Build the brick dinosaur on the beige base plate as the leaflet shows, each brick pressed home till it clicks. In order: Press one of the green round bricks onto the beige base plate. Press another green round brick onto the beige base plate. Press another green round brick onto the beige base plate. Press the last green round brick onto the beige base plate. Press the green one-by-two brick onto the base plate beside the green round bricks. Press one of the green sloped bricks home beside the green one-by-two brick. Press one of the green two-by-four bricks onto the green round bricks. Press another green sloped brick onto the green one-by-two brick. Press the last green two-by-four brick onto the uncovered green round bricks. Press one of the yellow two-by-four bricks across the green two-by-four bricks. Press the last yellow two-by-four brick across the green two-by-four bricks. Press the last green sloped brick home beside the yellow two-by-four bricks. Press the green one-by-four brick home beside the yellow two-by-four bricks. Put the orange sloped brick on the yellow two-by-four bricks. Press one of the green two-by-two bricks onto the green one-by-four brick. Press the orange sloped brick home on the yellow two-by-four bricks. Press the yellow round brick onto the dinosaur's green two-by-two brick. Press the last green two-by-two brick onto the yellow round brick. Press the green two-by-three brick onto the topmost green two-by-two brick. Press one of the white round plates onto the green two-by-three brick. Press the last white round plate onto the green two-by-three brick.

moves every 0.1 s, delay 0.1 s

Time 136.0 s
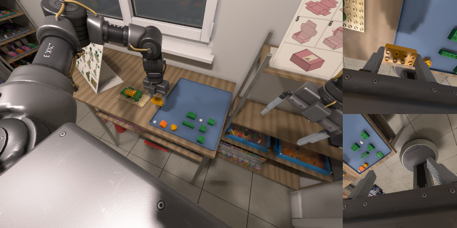C552 R577587307479598506564518425110e615491248 L477629375501600500591499458062e422538363

L454497541501501500500
L454498541
L454500541
L457501540500500501500
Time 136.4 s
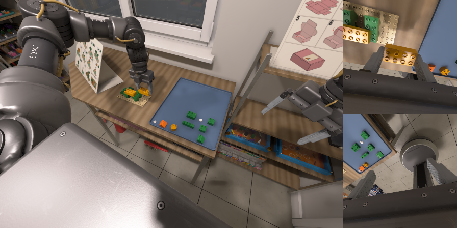C552 R577586307479598507564519425110e614491248 L459628391501600500590499457062e411538359

L461503535
L468506529
L476511522
L485514514
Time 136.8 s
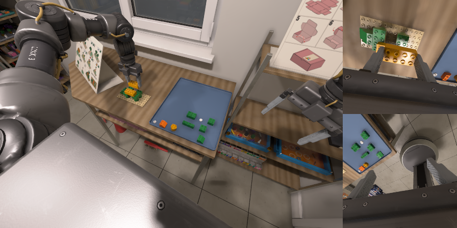C552 R577586307479598506564518425110e614491248 L443629405500600499590499457062e409539359

L493516506501501500500
L499512501
hold
hold
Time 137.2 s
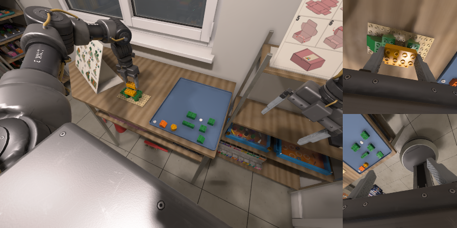C552 R577586307479598506564518425110e614491248 L439635409500600500590500456062e410543359

hold
L501504501
L501509502
L501512501
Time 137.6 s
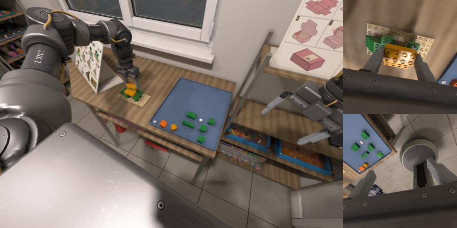C552 R577586307479598506564518425110e614491248 L439636409500600500590500456062e410543360

L500511499
L500509499
L500507499
L500505500
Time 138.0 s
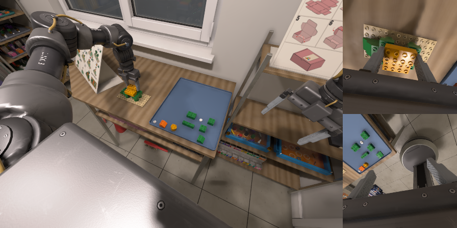C552 R577586307479598506564518425110e614491248 L439640409500600500590500456062e411546360

L500504500e502498501
L500505500
L500506500
L500508500
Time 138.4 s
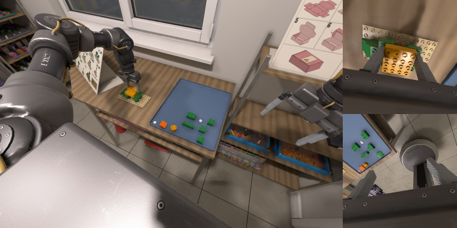C552 R577588307479598506564518425110e615492249 L439643409500600500590500456062e412547361

L500510500
L500509500
hold
hold
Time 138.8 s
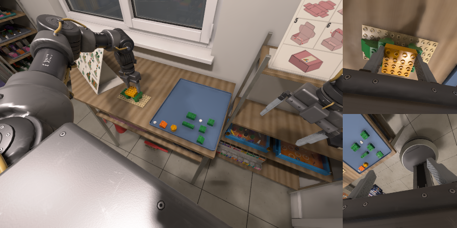C552 R577588307479598507564519425110e615492250 L439643410500600500590500456062e412548361

hold
L500504500
L500501500500500500510
L500500500
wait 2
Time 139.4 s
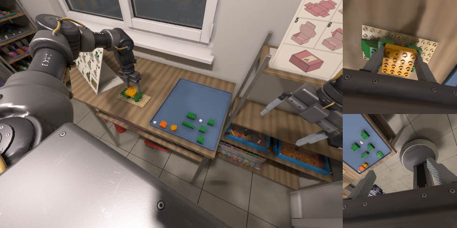C552 R577588307479598506564518425110e615492249 L439643409500600500590500456068e412547361

L500498499
L500489499
L502481498500501500500
L514478488500506500500
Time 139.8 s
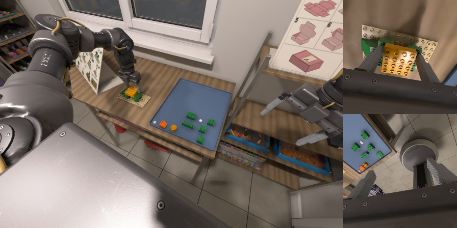C552 R577588307479598506564518425110e615492249 L439642409500600500590500456072e411547360

L528481476500511500500
L540487466500517500500
L545492462500519500469
L548496460499521500500
